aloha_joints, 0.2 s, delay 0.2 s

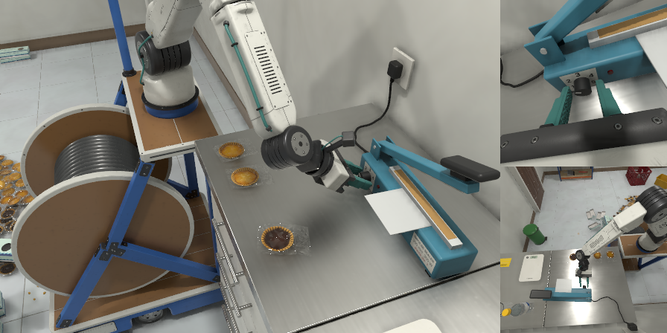R joints 76 38 101 75 55 -125, 563 -627 41, 82 -3 -57, -8 -99 -6, 39. Camera 105 -1235 686, 24 73 -64, 95 -32 -2
[1.329, 0.655, 1.771, 1.315, 0.956, -2.180, 0.35]

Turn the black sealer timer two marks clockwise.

[1.309, 0.602, 1.880, 1.516, 0.822, -2.549, 0.35]
